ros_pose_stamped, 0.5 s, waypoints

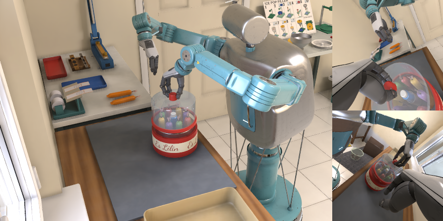R 498 -195 264, 0 0 -100, 12 99 0, 6, tips 15 31 124, 16 62 125, 6 44 74. L 503 33 255, 0 0 -100, -47 88 0, 23, tips 15 -27 124, 20 -64 125, 4 -67 125. Base. Camera 1002 1188 928, -32 -80 -51, -92 40 -4
right_pose: {position: {x: 0.4977, y: -0.1948, z: 0.2640}, orientation: {x: 0.062, y: 0.998, z: -0.001, w: 0.002}}
right_gripper: {position: 0.0063}
right_thumb: {thumb_x: 0.0147, thumb_y: 0.0313, thumb_z: 0.1244}
right_index: {index_x: 0.0156, index_y: 0.0616, index_z: 0.1253}
right_middle: {middle_x: 0.0065, middle_y: 0.0437, middle_z: 0.0744}
left_pose: {position: {x: 0.5035, y: 0.0332, z: 0.2552}, orientation: {x: -0.241, y: 0.970, z: 0.002, w: 0.002}}
left_gripper: {position: 0.0229}
left_thumb: {thumb_x: 0.0152, thumb_y: -0.0272, thumb_z: 0.1241}
left_index: {index_x: 0.0197, index_y: -0.0638, index_z: 0.1253}
left_middle: {middle_x: 0.0043, middle_y: -0.0666, middle_z: 0.1250}
base: {forward: 0.0000, left: 0.0000, turn_left: 0.000}

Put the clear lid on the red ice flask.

right_pose: {position: {x: 0.4975, y: -0.1948, z: 0.2640}, orientation: {x: 0.062, y: 0.998, z: -0.001, w: 0.002}}
right_gripper: {position: 0.0064}
right_thumb: {thumb_x: 0.0146, thumb_y: 0.0314, thumb_z: 0.1244}
right_index: {index_x: 0.0155, index_y: 0.0619, index_z: 0.1252}
right_middle: {middle_x: 0.0065, middle_y: 0.0437, middle_z: 0.0745}
left_pose: {position: {x: 0.5033, y: 0.0321, z: 0.2268}, orientation: {x: -0.241, y: 0.970, z: 0.006, w: 0.001}}
left_gripper: {position: 0.0084}
left_thumb: {thumb_x: 0.0186, thumb_y: -0.0610, thumb_z: 0.1101}
left_index: {index_x: 0.0198, index_y: -0.0399, index_z: 0.1154}
left_middle: {middle_x: 0.0049, middle_y: -0.0538, middle_z: 0.1200}
